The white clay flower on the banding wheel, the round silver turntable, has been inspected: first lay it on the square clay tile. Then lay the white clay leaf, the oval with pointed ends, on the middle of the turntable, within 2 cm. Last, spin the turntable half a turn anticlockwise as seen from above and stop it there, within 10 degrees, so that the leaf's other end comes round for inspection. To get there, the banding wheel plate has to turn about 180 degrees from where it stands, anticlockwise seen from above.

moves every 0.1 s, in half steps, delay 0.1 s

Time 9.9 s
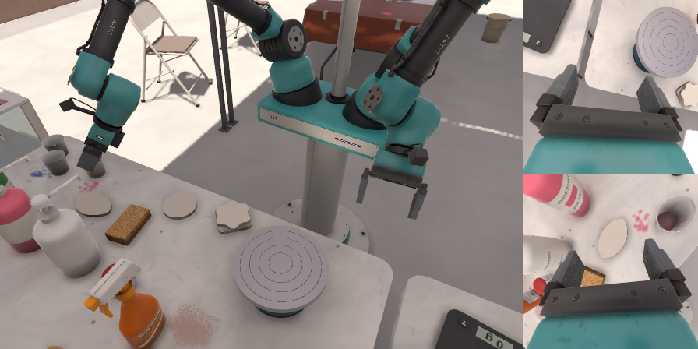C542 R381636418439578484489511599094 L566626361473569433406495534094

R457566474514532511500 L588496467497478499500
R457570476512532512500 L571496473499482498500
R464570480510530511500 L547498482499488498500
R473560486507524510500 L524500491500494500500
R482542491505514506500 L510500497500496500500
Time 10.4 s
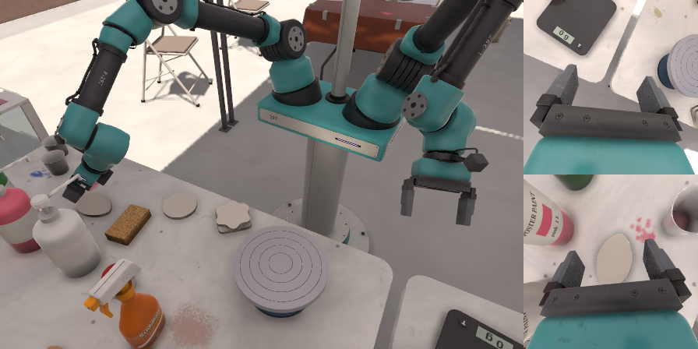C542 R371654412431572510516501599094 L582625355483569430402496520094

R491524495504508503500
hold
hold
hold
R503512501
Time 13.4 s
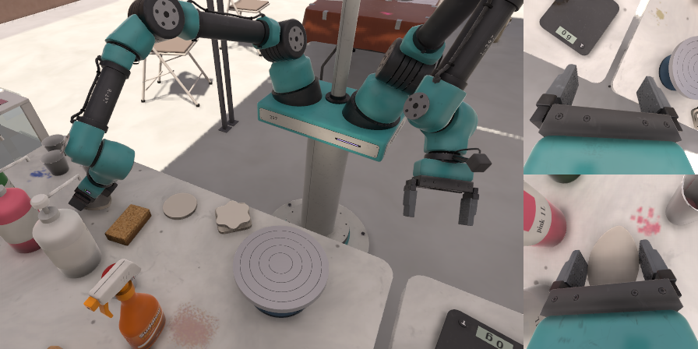C542 R376657410431571513517499598081 L583625355483569429402497520094

R570468480504478494500
R585466470505472491500
R593468462503468492500
R597472453502466495500
R598474451502466495500
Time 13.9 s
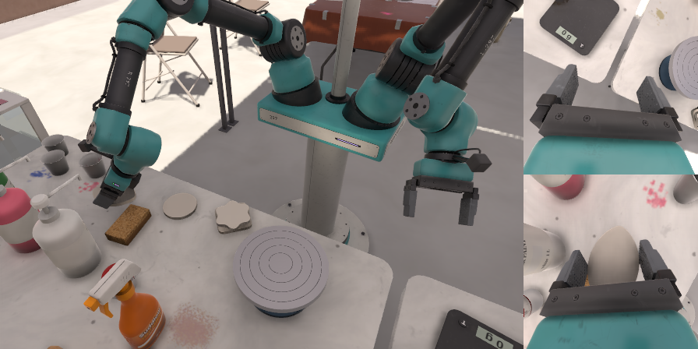C542 R399649402434575496490496599081 L583625355483569429402497520094

R596476450502466495500
R597478447500464496500
R598482444500462496500
R596482445500462496500
R596484445498464496500
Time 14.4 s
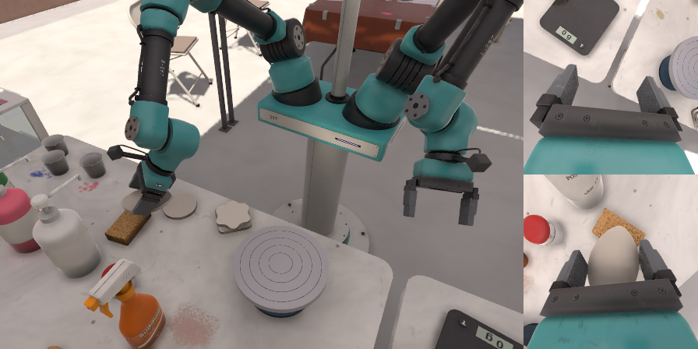C542 R426643387442577475457496590081 L583625355483569429402497520094

R598484444497464499500
R597486443497464499500
R598488444497464499500
R599490444497464499500
R598492442496464500500
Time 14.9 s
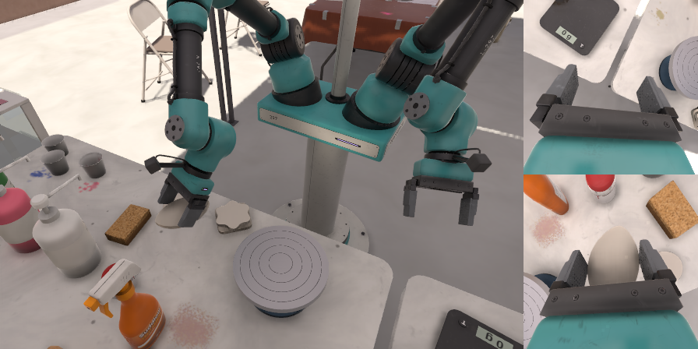C542 R454639372454577456429498570081 L583625355483569429402497520094

R598494442496466500500
R598496442496466500500
R598496442494468501500
R596500445494470501500
R598504444494470501500
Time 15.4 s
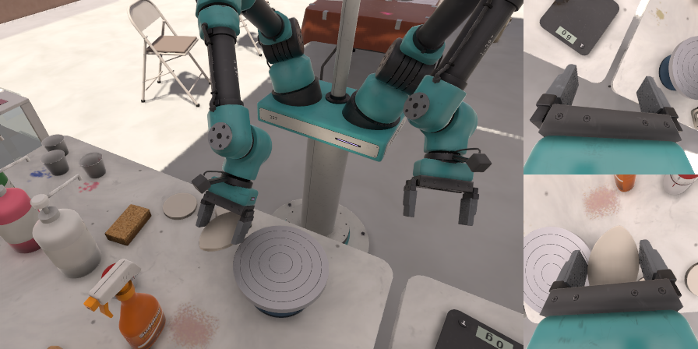C542 R478639358468575441412500547081 L583625355483569429402497520094

R594506446494472501500
R591512450495476503500
R581516457495480503500
R557516471496486502500
R532516483497492499500
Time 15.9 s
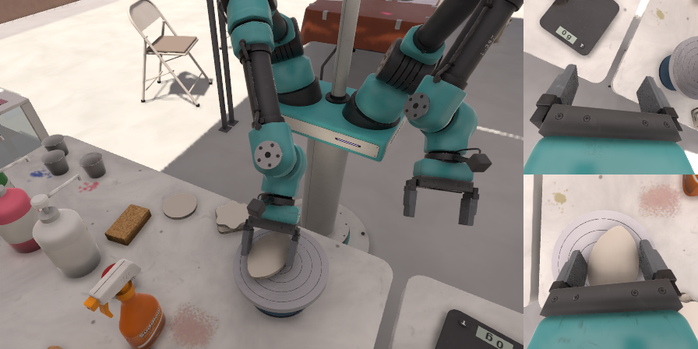C542 R504642344482571432403500525081 L583625355483569429402497520094

R513520494
R504518498
R500510500
hold
hold
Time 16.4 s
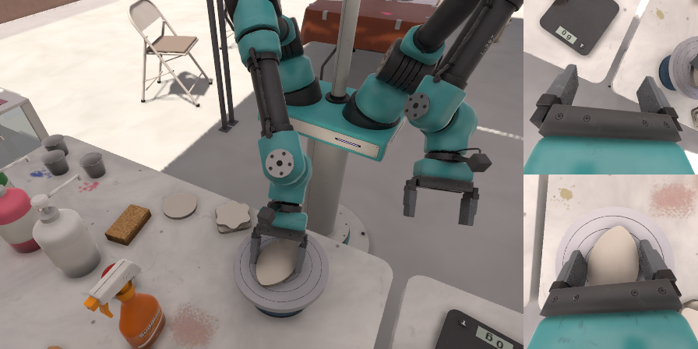C542 R505644343483570431403500524081 L583625355483569429402497520094

R500510500502500499513
hold
hold
hold
R498502501
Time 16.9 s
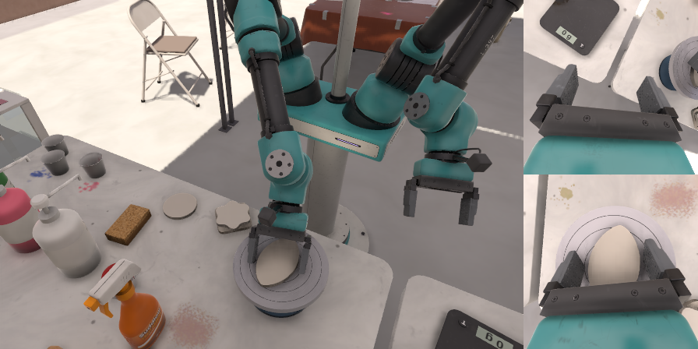C542 R506645343483571431403500524093 L583625355483569429402497520094

R498490501
R502476499499500498460
R513466496499500498460
R529468495500500500460
R541476494500500500460
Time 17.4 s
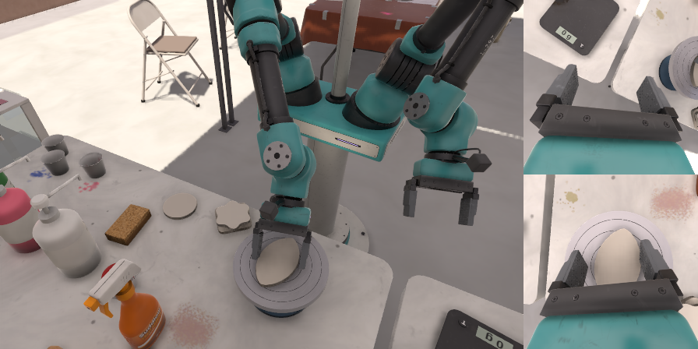C542 R508639343484571431403500524079 L583625355483569429402497520094

R548488490502500499460
R555498489504500500460
R555506489506500499460
R550514489505500497460
R540524492505498497462
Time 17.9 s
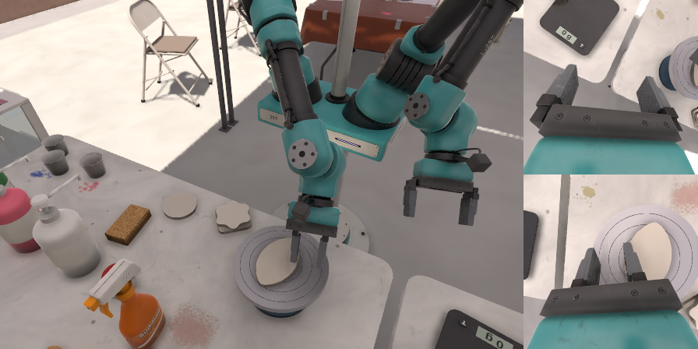C542 R521638340484573434403500524034 L583625355483569429402497520094

R524530495506500499500
R513530498
R506524499
R500516500
hold
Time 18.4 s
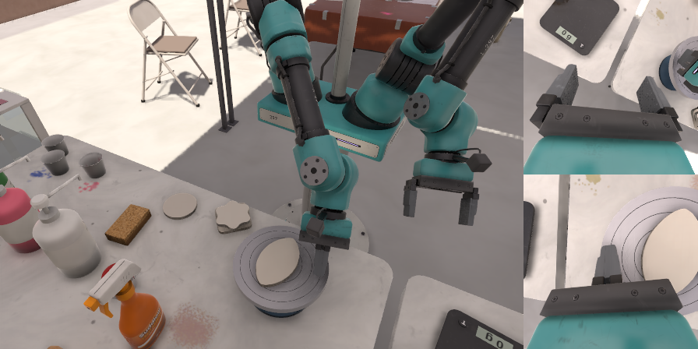C542 R527645339484575436403500524000 L583625355483569429402497520094

hold
R502504513
R502504528
R497504550
R490504567
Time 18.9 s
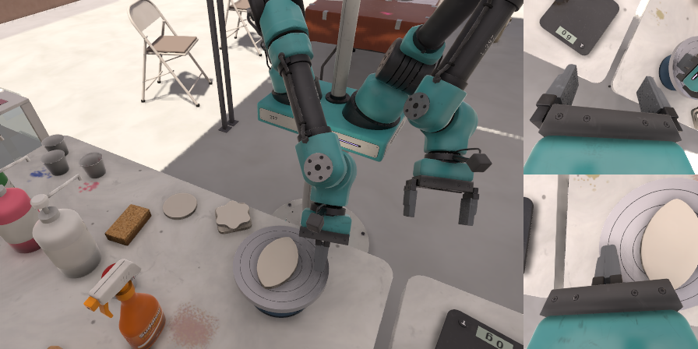C542 R527645345484575436403500524000 L583625355483569429402496520094

R478504570
R465504566
R452504556
R440504546
R433504532
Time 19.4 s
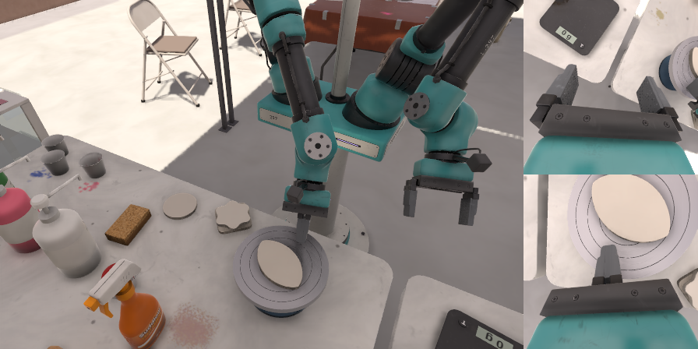C542 R518645360484575436403500524000 L583625355483569429402496520094

R427504519
R426504502
R426506489
R432506473
R436506460
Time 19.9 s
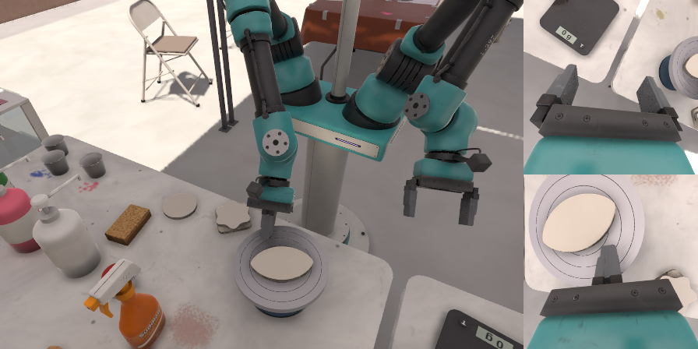C542 R497645360484575436403500524000 L583625355483569429402496520094

R448506452
R461506450
R475506457
R485506469
R493506486
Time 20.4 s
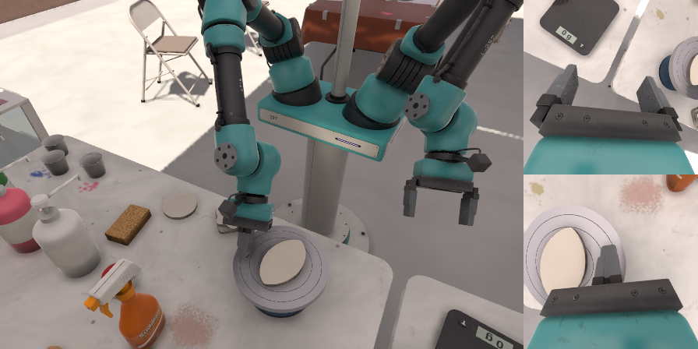C542 R488645350484575436403500524000 L583625355483569429402497520094

hold
hold
R497496499
R497484499500500500540
R500468500500500500540
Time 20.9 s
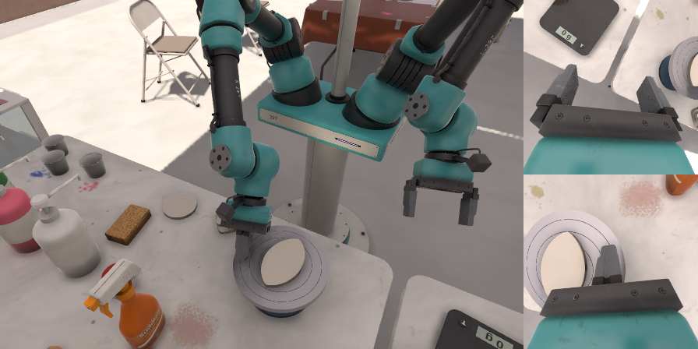C542 R488644349484575436403500524000 L583625355483569429402497520094

R503458505500500500540
R504450518500500500540
R507448528500500500540
R509446533500500500540
R510448540500500500540
